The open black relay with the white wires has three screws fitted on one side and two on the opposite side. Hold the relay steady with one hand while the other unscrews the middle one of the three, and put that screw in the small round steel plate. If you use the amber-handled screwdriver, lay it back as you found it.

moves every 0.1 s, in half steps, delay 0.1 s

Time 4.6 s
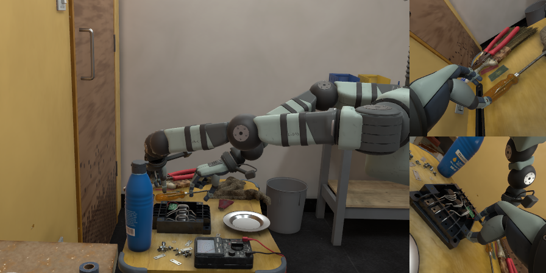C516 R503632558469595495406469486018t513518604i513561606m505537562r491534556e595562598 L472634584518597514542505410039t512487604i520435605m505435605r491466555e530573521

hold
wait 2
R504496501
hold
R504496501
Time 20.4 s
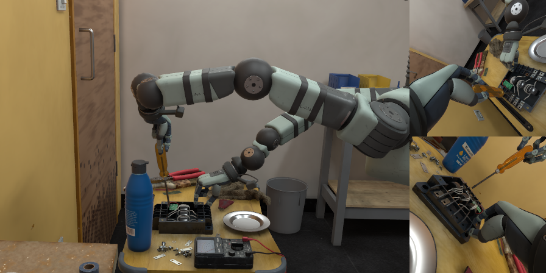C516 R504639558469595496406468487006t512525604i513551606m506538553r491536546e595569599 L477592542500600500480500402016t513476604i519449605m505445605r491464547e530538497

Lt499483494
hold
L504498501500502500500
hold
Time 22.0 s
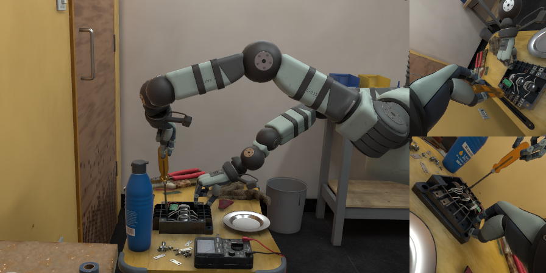C516 R504639558469595495406469487006t513525604i513551606m506538553r491536546e595569599 L479594540489599506479503402016t512476604i520449605m505444605r491464547e534529501

L507508496502500508500
L504506499501500504500
hold
hold
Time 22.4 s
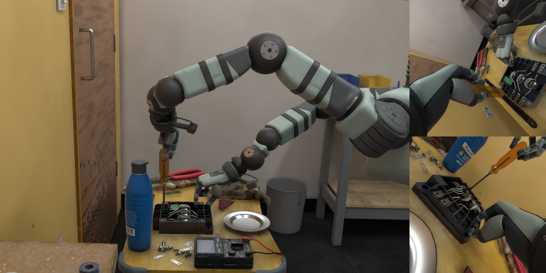C516 R504639558469595496406469487006t513525604i513551606m506538553r491536546e595569599 L480595539484598508479505402016t512476604i520449605m505444605r491464547e537524503

hold
L506500500
L508502500
hold
L504500501
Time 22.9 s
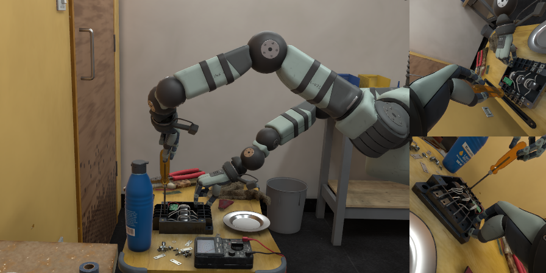C516 R504639558469595495406469487006t513525604i513551606m506538553r491536546e595569599 L480596539484598508479505402016t512476604i520449605m505444605r491464547e537524504

hold
L502500499
hold
hold
hold
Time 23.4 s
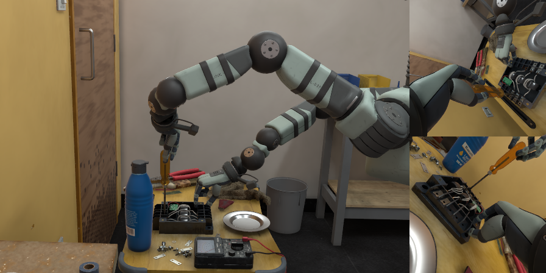C516 R504639558469595495406469487006t513525604i513551606m506538553r491536546e595569599 L480596539484598508479505402016t512476604i520449605m505444605r491464547e537524504

hold
L502500501
L502504501
L502506501
L504504501
L504502501
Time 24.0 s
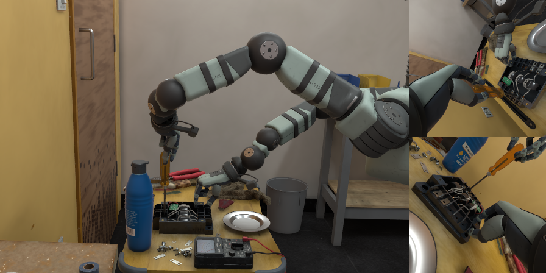C516 R504639558469595495406469487006t513525604i513551606m506538553r491536546e595569599 L480597539484598508479505402016t512476604i520449605m505444605r491464547e537524504

L504502499
L502502499t501483495i499504499m500513495
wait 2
L502502499499490498500
L502504501499480498500
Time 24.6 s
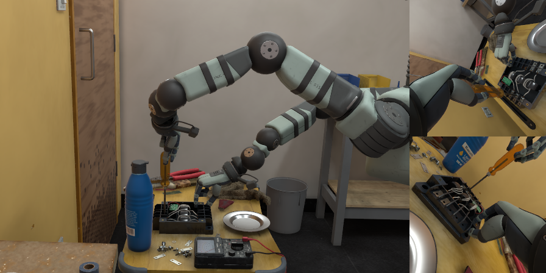C516 R504639558469595495406469487006t513525604i513551606m506538553r491536546e595569599 L481597539483598508479505402016t512476604i520449605m505444605r491464547e537524504

L503504503500470500500
L503502503498464501500
L503502503498460501500
L502502501500460500500
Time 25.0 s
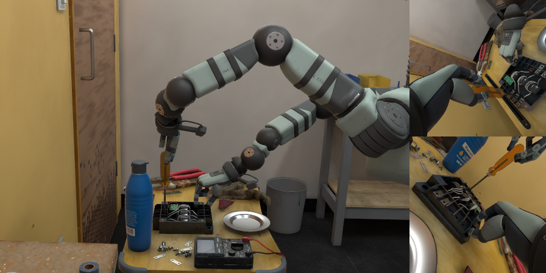C516 R504639558469595495406469487006t513525604i513551606m506538553r491536546e595569599 L481597540483598505498505400016t511476604i520450605m505444605r491464547e541520508

L501504502500458500500
L500502500500460500500t504482494m499513494
L502502499498472501500
hold
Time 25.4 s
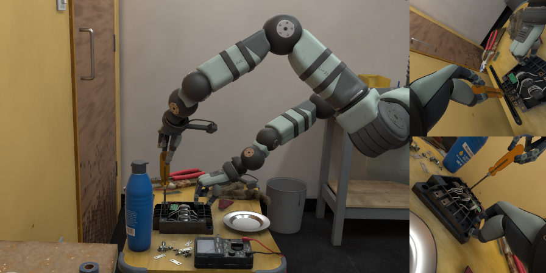C516 R504639558469595496406469487006t513525604i513551606m506538553r491536546e595569599 L481598540482598501526505404016t509476604i520451605m506444605r491464547e547514514

hold
L500502500500484500500
L501502502500468500500
L503502503500460500500t505482494i499502499
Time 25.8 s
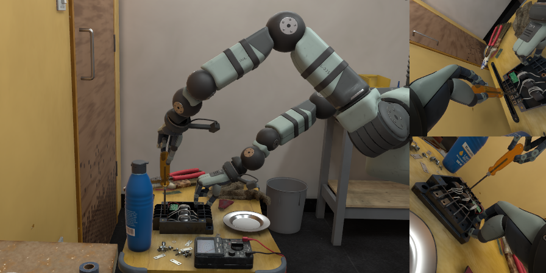C516 R504639558469595496406469487006t513525604i513551606m506538553r491536546e595569599 L480598540482598499534505406016t510476604i520450605m505444605r491464547e549513516

L501502504500458500500
L501502502500458500500
L501502502500458500500
L501502502500458500500
